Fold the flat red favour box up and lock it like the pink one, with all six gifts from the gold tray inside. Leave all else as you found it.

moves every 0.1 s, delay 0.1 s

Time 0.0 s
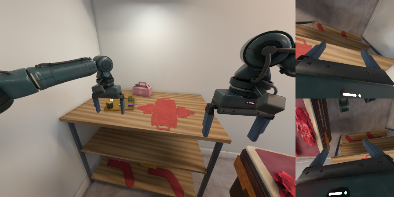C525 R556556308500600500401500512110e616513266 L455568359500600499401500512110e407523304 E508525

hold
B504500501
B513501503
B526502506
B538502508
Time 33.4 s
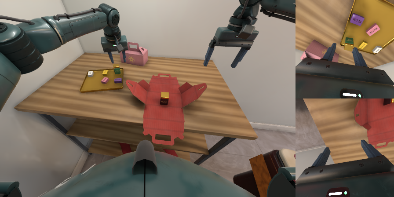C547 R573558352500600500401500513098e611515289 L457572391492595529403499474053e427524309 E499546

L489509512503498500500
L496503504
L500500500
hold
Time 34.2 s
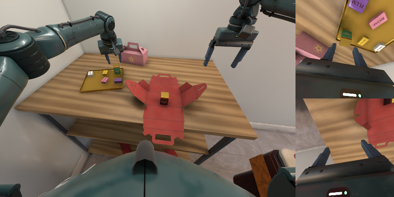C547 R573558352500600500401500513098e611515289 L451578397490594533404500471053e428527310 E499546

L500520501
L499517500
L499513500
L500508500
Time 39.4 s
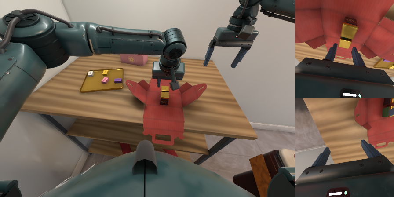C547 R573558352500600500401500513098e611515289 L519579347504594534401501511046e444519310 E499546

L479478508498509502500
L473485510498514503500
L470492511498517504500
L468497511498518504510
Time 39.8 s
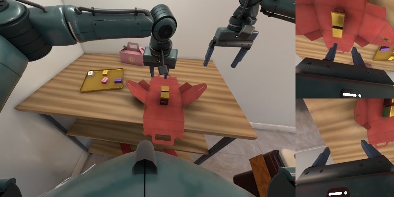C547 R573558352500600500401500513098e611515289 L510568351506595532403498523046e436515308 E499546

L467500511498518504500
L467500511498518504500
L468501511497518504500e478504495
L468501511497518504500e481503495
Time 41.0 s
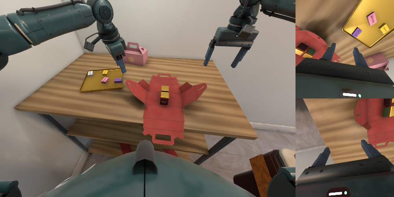C547 R573558352500600500401500513098e611515289 L469567364510598514450492586056e410522303 E499546

L467501511498518504500e496500498
L467502511498518504500e497499498
L467504511498518504500
L470511510498518504500
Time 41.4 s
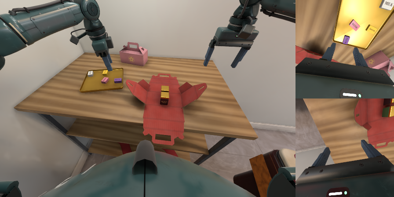C547 R573558352500600500401500513098e611515289 L452568369507599507480495598056e409523302 E499546

L475518509498519504500
L481522506498519504500
L488524504498518504500
L493523502498515503500
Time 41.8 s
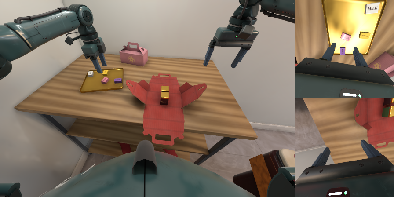C547 R573558352500600500401500513098e611515289 L442574373504600502505497600056e409527303 E499546

L497521501499509502500
L499514500500504501500
L500506500
hold
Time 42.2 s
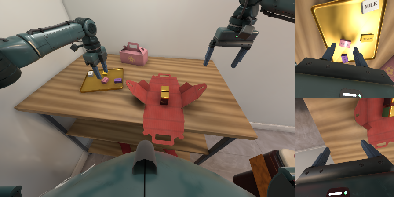C547 R573558352500600500401500513098e611515289 L439584373500600500524500597056e410531304 E499546

hold
L500511500500499500500
L500522501500498500500e501507502
L500523501500498500500
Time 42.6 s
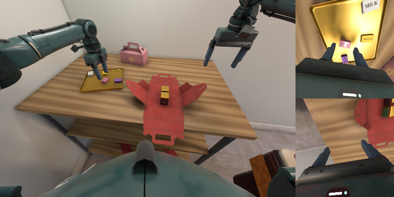C547 R573558352500600500401500513098e611515289 L439586373500600500524500597056e410532304 E499546

L500516501
L500509500500499500500
hold
hold
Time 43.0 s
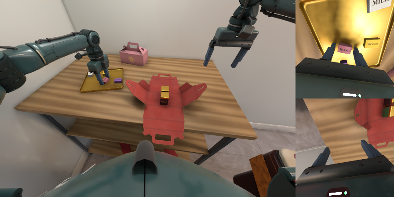C547 R573558352500600500401500513098e611515289 L439593374500600500521500598056e410535305 E499546

L500500500500500500482
hold
hold
hold
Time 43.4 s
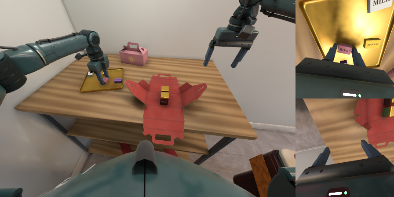C547 R573558352500600500401500513098e611515289 L439593374500600500521500598042e410535305 E499546

hold
hold
L500487500
L500473500
L501462499
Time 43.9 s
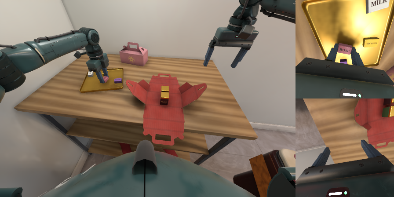C547 R573558352500600500401500513098e611515289 L439590374500600500521500598040e410534305 E499546

L504458498500499500500
L514457495e507477499
L525462490500499500500
L537475485
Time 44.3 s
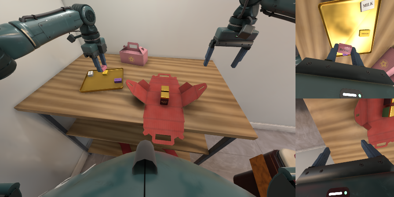C547 R573557352500600500401500513098e611515289 L443571372500600500520500598040e411525304 E499546

L544488483500499500500
L548496482500498500500
L548499482e516495505
L549500482499499500500e520495505
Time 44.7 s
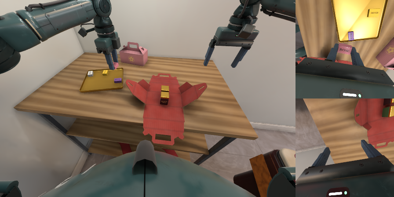C547 R573557352500600500401500513098e611515289 L463566365500600500518500598040e416522306 E499546

L549500482499499500500e524496506
L549500481500499500500e525497506
L548500481500499500500e526498505
L548500482500499499500e528497504
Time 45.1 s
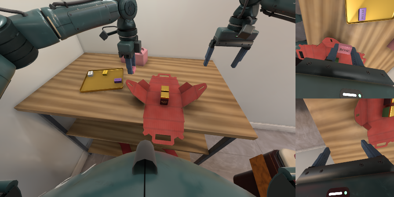C547 R573558352500600500401500513098e611515289 L484566357499600500516500599040e426520308 E499546

L549501482500498499500
L548501482
L548501482500499500500
L548501482500499500500
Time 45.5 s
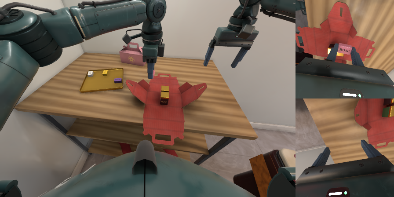C547 R573558352500600500401500513098e611515289 L506566349500600500514500599040e440519310 E499546

L548502481e538498496
L545511483500499500500
L539523485500498500500
L526536490
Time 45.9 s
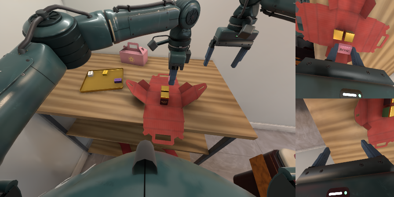C547 R573558352500600500401500513098e611515289 L526570342499600500512500599040e457519309 E499546

L514542495500499499500
L505540499e502519503
L502535500e500516502
L500526500e500513502
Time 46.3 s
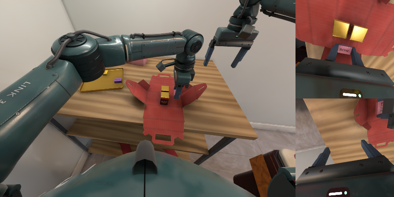C547 R573558352500600500401500513098e611515289 L532585339500600500511500599040e463528309 E499546

L500519500e500509501
L500509500
L500503500
hold
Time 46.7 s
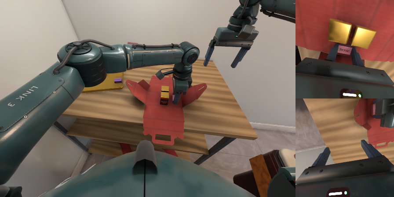C547 R573558352500600500401500513098e611515289 L532594340500600500511500599040e463532310 E499546

hold
L500501500500500500509
hold
L500500500
hold
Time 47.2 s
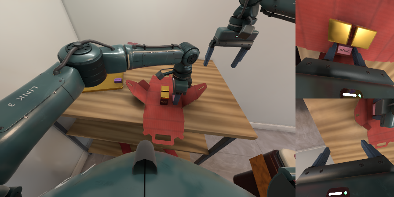C547 R573558352500600500401500513098e611515289 L532594339500600500511500599049e463532310 E499546

L500492500
L500481500
L499469500
L498460501
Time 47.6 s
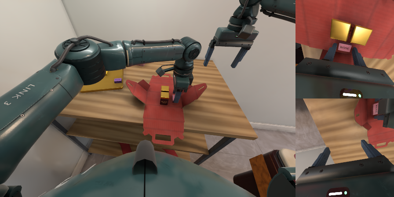C547 R573558352500600500401500513098e611515289 L532589339500600500511500599049e463531309 E499546

L491457504500499500500
L481459509500498500500e487478499
L469469514500497500493e477481501
L460483518500496500500e468490503
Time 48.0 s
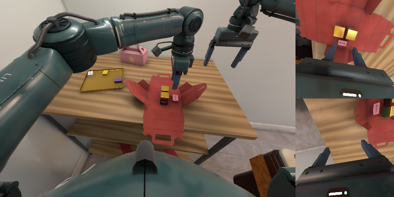C547 R573558352500600500401500513098e611515289 L526570342500600500509500600049e460522309 E499546

L454494521500495500500e464497504
L453499522500495500500e465500503
L453500522500495501500e468501501
L454500522500496501500e470501499
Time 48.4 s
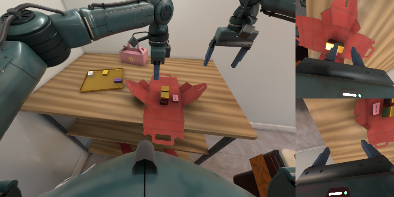C547 R573558352500600500401500513098e611515289 L506568351500600500502500600042e445519310 E499546

L454500521500496500500
L453500521500495500500
L453500522500495500500
L453500522500496500500
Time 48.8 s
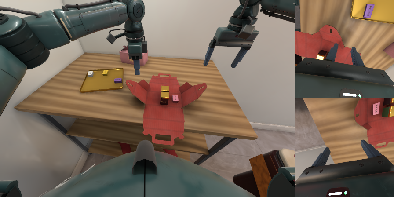C547 R573558352500600500401500513098e611515289 L488568359500600500496500600042e432520309 E499546

L454502521500496500500e482501497
L454505521500495501500
L459513519500495501500
L468526515500495500500
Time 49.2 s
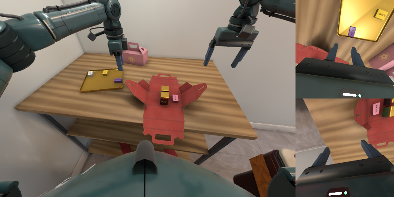C547 R573558352500600500401500513098e611515289 L465569369500600500488500599042e423522308 E499546

L480532510500496500500
L490531505500497500500
L497523502
hold
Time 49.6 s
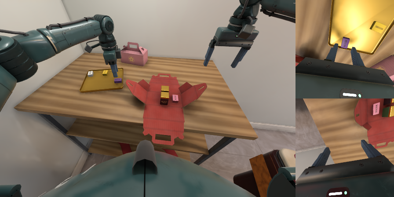C547 R573558352500600500401500513098e611515289 L457581373500600499483501598042e420529308 E499546

L500502500
hold
hold
L501511500
L501522501e501507501
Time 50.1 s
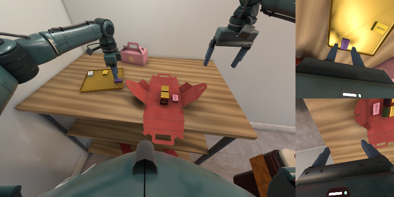C547 R573558352500600500401500513098e611515289 L457584373500600500482500598042e419530308 E499546

L501523501500501500500
L501517501
L501509500
L500503500
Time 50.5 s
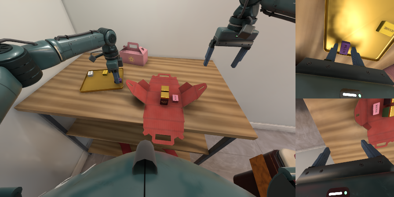C547 R573558352500600500401500513098e611515289 L457592373500600500483500599042e420533309 E499546

hold
L500500500500500500482
hold
hold
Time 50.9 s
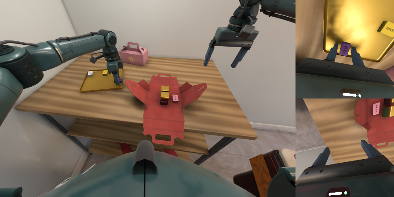C547 R573558352500600500401500513098e611515289 L457593373500600500483500599039e420534309 E499546

hold
hold
hold
L500487500
L500472500500501500500
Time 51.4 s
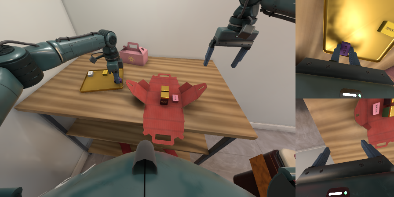C547 R573558352500600500401500513098e611515289 L457593373500600500483500599026e420534309 E499546

L501460499500503500500
L504455497500504500500
L514456490500504500500e505476498
L526463483500505500500e507477498
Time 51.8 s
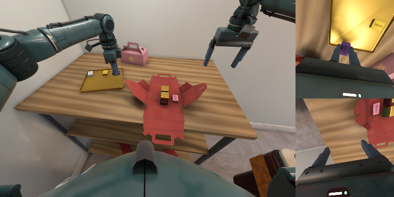C547 R573558352500600500401500513098e611515289 L458578373500600500487500599026e420527308 E499546

L536477476500505501500
L542490472500505500500
L545497471500505500500
L545500471500504500500
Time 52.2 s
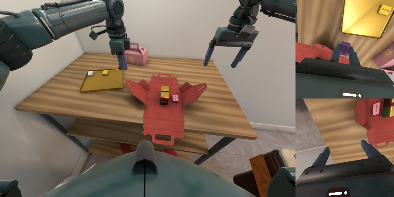C547 R573558352500600500401500513098e611515289 L473567363500600500494500600026e423520308 E499546

L546501471499504500500e520495503
L545502471499505500500
L543509472500505499500
L538520475500505499500
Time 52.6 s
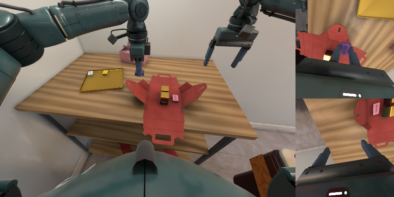C547 R573558352500600500401500513098e611515289 L493567351499600500501500600026e432518309 E499546

L527534482500505500500
L516543490500504500500e507518504
L507543496500503499500e503519504
L502537499499503500500e500516502
